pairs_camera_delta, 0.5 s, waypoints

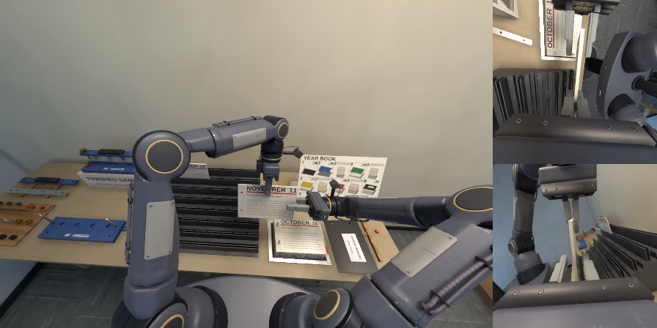R 157 145 598, -100 -5 4, 5 -41 91, 28. L 76 96 581, -2 91 42, -5 41 -91, 5. Base. Camera 1595, 0 -71 -70

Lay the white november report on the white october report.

R: position x=+0 y=+0 z=+0 rotation rx=+0.5 ry=-0.1 rz=+0.1 grip=-28 | L: position x=+0 y=+0 z=+0 grip=+21 | base forward=+0 left=+0 turn_left=+0.0
